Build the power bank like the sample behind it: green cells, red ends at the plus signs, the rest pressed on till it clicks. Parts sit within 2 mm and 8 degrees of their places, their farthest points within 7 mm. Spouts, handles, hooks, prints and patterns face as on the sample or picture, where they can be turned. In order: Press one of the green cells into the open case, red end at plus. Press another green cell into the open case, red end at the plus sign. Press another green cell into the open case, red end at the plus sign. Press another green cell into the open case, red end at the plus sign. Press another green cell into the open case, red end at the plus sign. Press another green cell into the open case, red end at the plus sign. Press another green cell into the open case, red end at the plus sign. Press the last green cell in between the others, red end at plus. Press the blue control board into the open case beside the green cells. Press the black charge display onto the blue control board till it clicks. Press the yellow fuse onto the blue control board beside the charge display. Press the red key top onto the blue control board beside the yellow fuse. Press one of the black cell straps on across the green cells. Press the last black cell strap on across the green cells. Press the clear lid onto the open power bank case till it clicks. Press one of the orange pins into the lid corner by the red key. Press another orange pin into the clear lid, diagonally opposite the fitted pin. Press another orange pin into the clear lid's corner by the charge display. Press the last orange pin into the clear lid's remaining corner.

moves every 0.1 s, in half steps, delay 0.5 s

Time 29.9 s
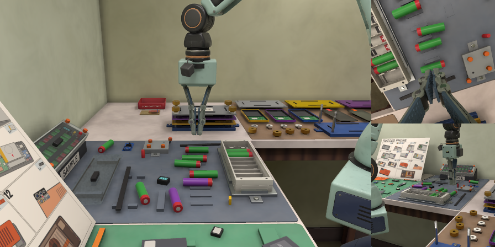C517 R511562439500600500400500507008e580447406

R500504500
R500520500500496500500
R501538501500490500500
R501542501
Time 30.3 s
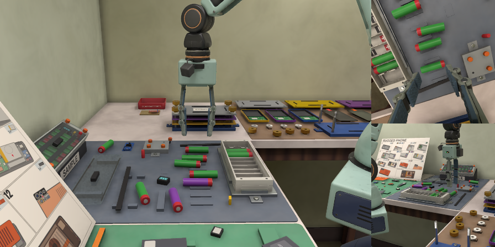C517 R511562439500600500400500507063e580447406

R500538500
R500528500
R500520500
hold
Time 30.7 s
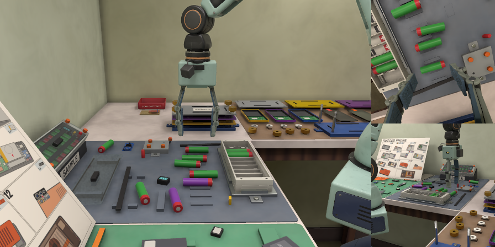C517 R511564439500600500400500506075e579447407

R500502500
hold
hold
R500500500500500500484
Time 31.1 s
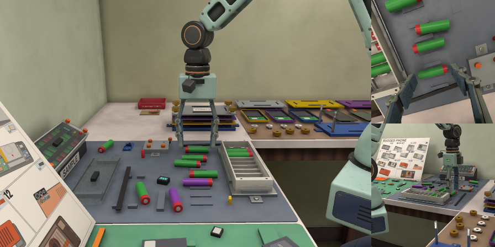C517 R511572439500600500400500503075e575449409

hold
hold
hold
hold
hold
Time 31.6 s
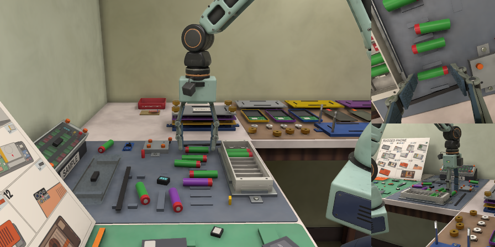C517 R511573439500600500400500503075e575450409

R500492500500500500492
R500476500
R510460493
R529450478500498500500
R546452462500496500500
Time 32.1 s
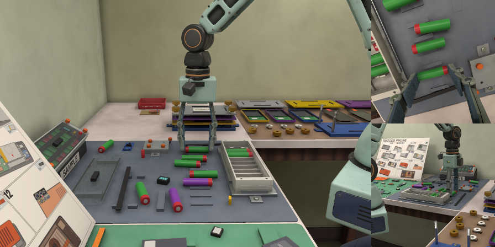C517 R511573439500600500400500503065e575450409

R561462451
R568472444499498499500
R571480441499496499500
R567492445
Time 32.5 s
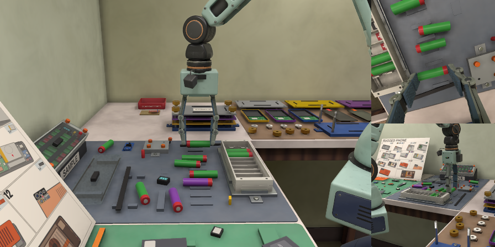C517 R513567438499600501400499503065e578448408

R559504452499498499500
R543516464
R522524482
R506522495
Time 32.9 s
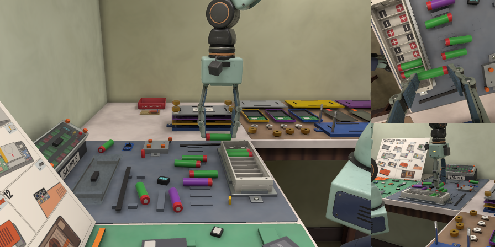C517 R527559427499600501400499500065e594442399

R501510499
hold
hold
hold
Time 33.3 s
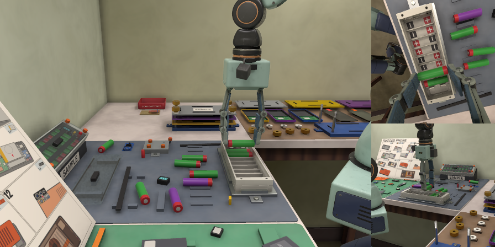C517 R538561418499600501400499499065e606440392

R501508501
R501516501
R499518501
R499516501
R500510500
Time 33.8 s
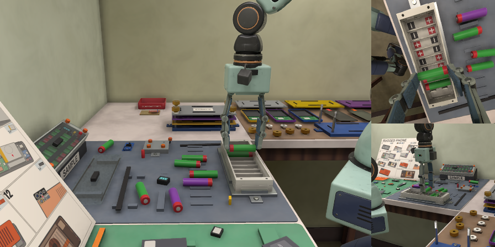C517 R539563417499600500400499499065e605440393

hold
hold
R500500500500500500510
R500500500500500500506
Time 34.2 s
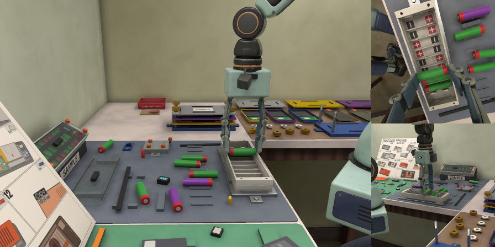C517 R539566417500600500400500499065e603440394

hold
hold
hold
hold
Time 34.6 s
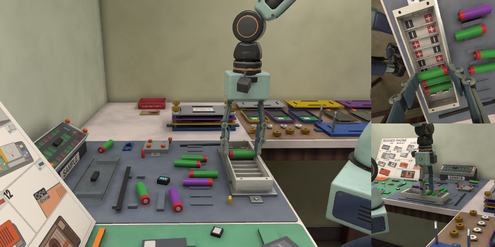C517 R539567417499600500400499499065e602440394

R500496500
R500488500
R500486500
R500492500
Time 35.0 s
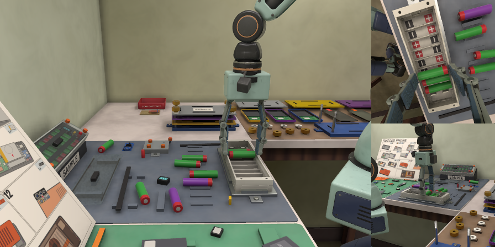C517 R539567417499600500400499499071e602440394

hold
hold
R500500500500500500460
R500500500500500500460
R500500500500500500460
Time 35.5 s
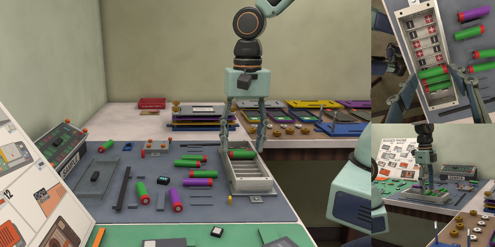C517 R539565417499600500400499499071e603440394

R500500500500500500460
R500500500500500500460
R500500500500500500461
hold
hold
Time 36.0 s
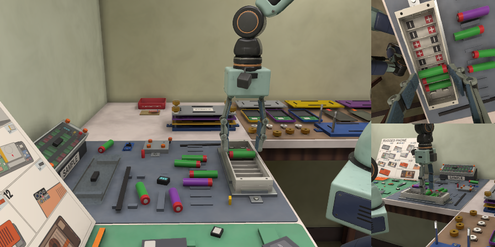C517 R539565417499600500400499499064e604440394

hold
hold
R500506500
R500514500
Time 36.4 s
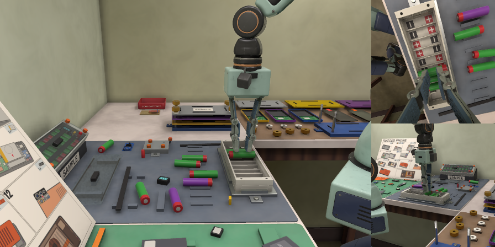C517 R539565417499600500400499499010e604440394

R499522499
R500524500
R500526500
R501528499
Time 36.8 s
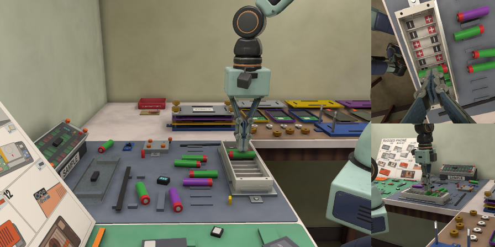C517 R539565417499600500400499499000e604440394

hold
R501514499
R501510499
hold
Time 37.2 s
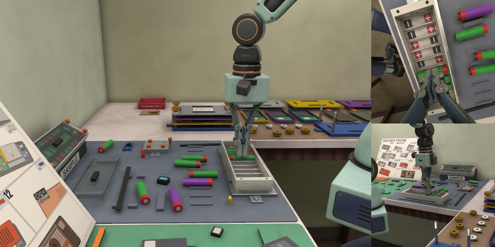C517 R538569417499600500400499499000e601440395

hold
R500490500
R491470503
R461462512500502500500
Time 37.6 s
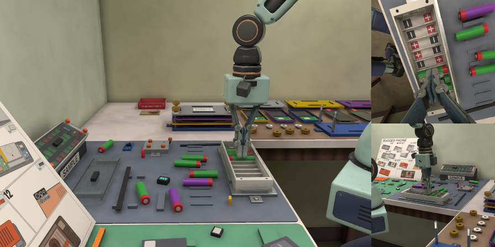C517 R538569417499600500400499499000e600440395

R427468522500506500500
R407478530499508499500
R403484531500508500500
R402490530500506500500
R402494530501506501500
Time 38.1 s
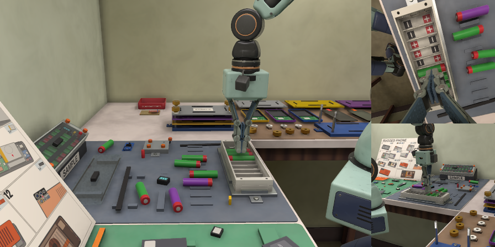C517 R537565418499600500400499499000e602440394

R399496533501508501500
R400496531500508503500
R400496531500508503500e427542519
R400498531501508501500
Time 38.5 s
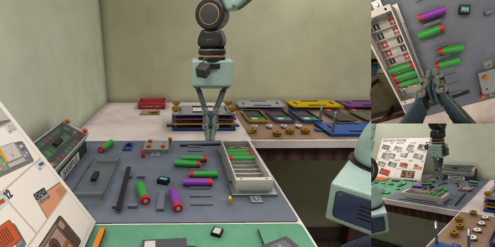C517 R517560424500600500400500505000e589443400

R400500531501508501500
R400500534500508503500
R400502531501508504500
R400506531503506503500
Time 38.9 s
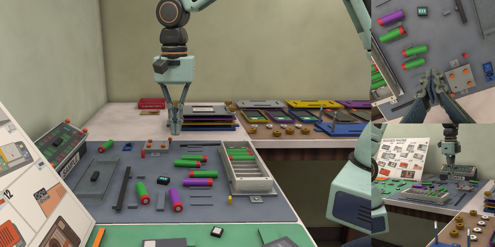C517 R494559431500600500401500510000e572450407

R407508530501506501500
R414510529500506503500
R429512523500506503500
R443518518500506503500
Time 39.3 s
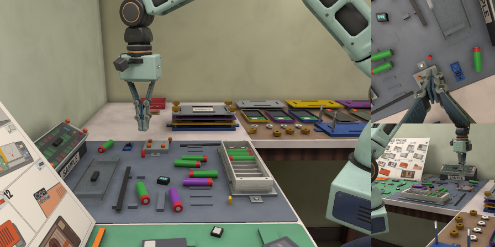C517 R472559438500600500401500516000e555463412

R463516510
hold
R496498501
R499498501501500501500
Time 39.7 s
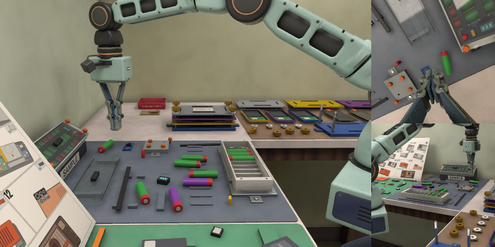C517 R453561444500600500402500521000e538484417

R499500501
hold
hold
R499508499500498500530
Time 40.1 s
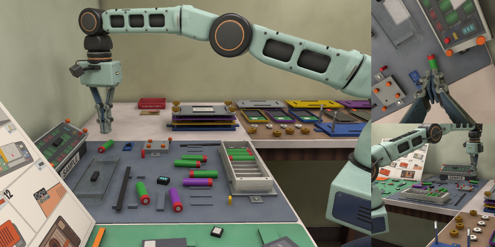C517 R447564446499600500403500523000e530502419

R496518498
R496528498501498501500
R496534498
R499530499
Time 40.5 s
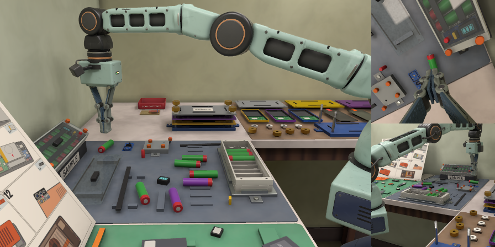C517 R447563446499600500403499523000e531501418

R500532500
R500524500
R500516500
hold
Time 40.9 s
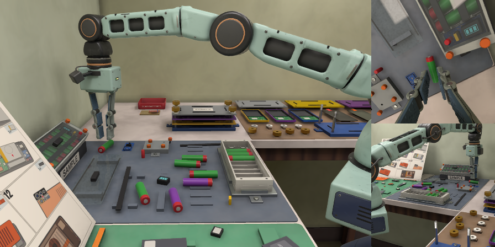C517 R446568446499600501402499522026e531501418

hold
R500500500
R500502500500498500500
hold
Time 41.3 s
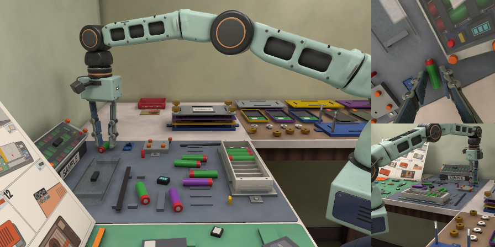C517 R446574445499600501402498522030e531501418

hold
R500500500500500500482
hold
hold
